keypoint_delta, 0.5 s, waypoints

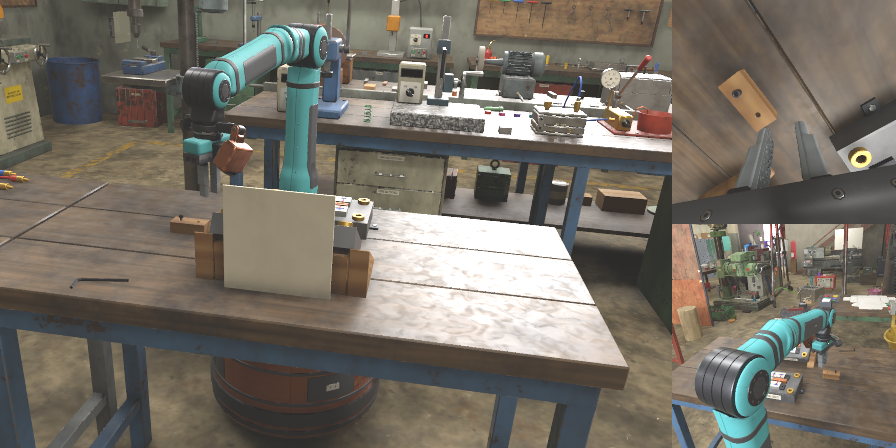R -261 430 1275, 1 100 0, 51 0 86, 24. Base. Camera 524, 2 36 93, 100 -5 0

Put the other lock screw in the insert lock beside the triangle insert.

R438521480492501504503501496 B500500500
